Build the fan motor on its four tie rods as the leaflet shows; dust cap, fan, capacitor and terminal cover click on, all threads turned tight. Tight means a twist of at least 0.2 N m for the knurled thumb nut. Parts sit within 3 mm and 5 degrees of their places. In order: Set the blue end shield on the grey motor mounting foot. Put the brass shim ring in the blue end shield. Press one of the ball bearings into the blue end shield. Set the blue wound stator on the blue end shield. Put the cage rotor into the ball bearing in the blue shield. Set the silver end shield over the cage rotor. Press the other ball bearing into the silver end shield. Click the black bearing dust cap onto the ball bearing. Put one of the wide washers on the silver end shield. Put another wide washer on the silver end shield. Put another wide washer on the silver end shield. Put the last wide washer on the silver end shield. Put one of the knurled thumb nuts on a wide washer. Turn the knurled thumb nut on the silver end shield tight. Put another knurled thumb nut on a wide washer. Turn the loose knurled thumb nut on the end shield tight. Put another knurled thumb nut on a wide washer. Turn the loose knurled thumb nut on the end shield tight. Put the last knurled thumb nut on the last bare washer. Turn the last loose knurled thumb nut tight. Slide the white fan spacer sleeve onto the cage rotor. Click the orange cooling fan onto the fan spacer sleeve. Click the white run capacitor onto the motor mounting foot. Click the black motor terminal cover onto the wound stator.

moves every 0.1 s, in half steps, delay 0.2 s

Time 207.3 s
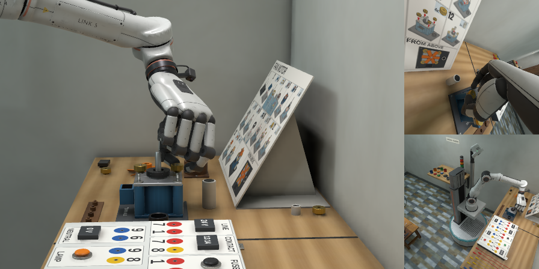C511 R489577557482597483568500427009t530545654i525588656m509561605r486557593l470556584e386494536

R450496495t496496502
R442496457t495492504
R459500443t496492503
R500498458
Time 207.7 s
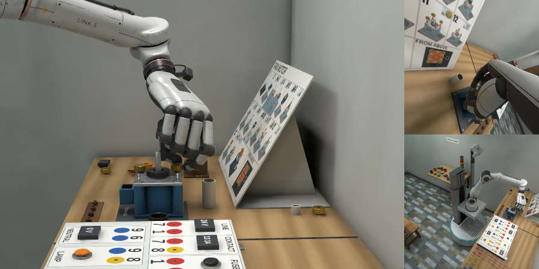C511 R485577559482597483569500427004t527551652i525592657m509561605r486557593l470556584e386494537

R523502484
R524498504
R515498513
R512496511
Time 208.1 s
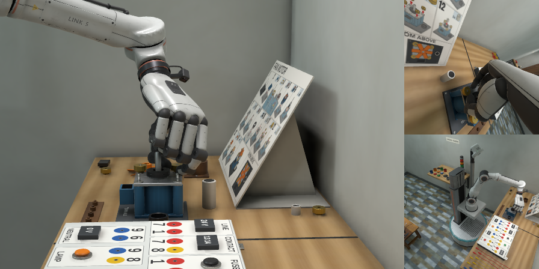C511 R485577552481597484568501427009t523544655i525588656m509561605r486557593l470556584e382492533

R512498508t505504499
R512498508t507505498
R511496505t508507497
Rt509509497
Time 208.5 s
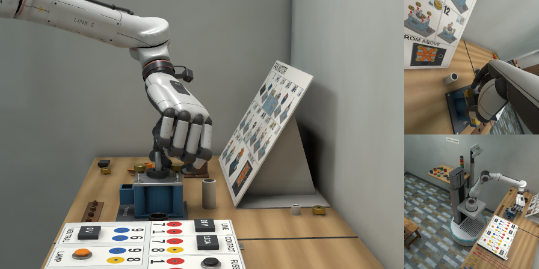C511 R487577555482597483568500427014t519540656i525588656m509561605r486557593l470556584e385493535

Rt510511496
Rt507512496
R506498495t504513496
R517498504t503514495
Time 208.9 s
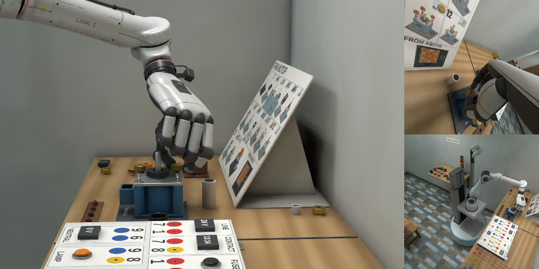C511 R487577556482597483568500427014t526539656i525588656m509561605r486557593l470556584e386494535

R526498515t502515495
R510496524t502515495
R481498524t499508497
R450496495t497496501
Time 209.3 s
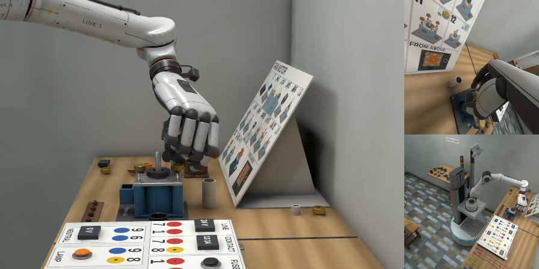C511 R491577559482597483568500427002t529551652i525588656m509561605r486557593l470556584e388495537

R441498459t496492503
R459498443t497492503
R502498458t498495502
R524502483
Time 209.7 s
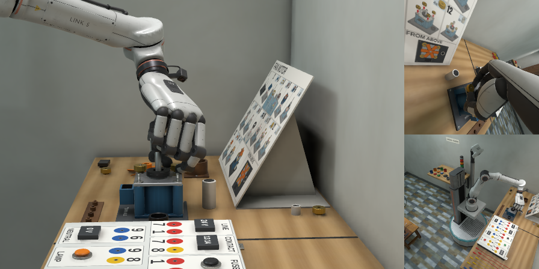C511 R482577555482597483568500427006t525549653i525589657m509561605r486557593l470556584e383492535

R524500504
R515498513
R514496512
R512496508t505504498
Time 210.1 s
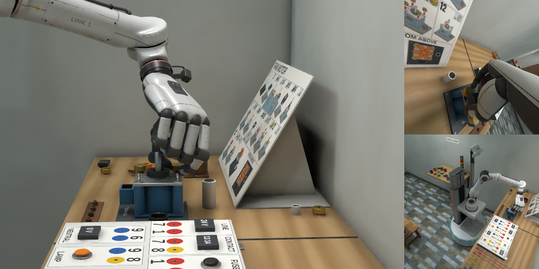C511 R486577553481597484568501427011t521542656i525588656m509561605r486557593l470556584e383492534

R512496508t507506498
R511496505t508508497
Rt509510497
Rt510511496
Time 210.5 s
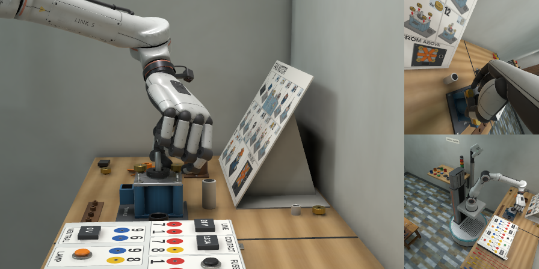C511 R487577555482597483568500427014t519539656i525588656m509561605r486557593l470556584e385493535

Rt511513495
R509496501t511514495
R521496508t509515494
R527498514t505515494
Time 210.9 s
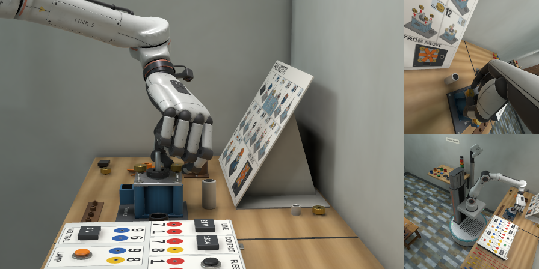C511 R487577556482597483569500427014t525539656i525588656m509561605r486557593l470556584e385493535

R510498524t502514494
R479498527t498506498
R449496496t495494503
R440496456t494491504
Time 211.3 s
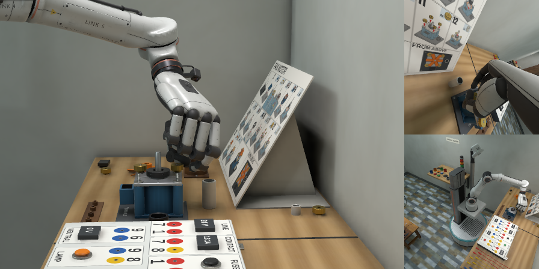C511 R490577559481597483568500427000t531554650i525588656m509561605r486557593l470556584e389495538

R461498441
R504498456t498496502
R524502483
R524500504
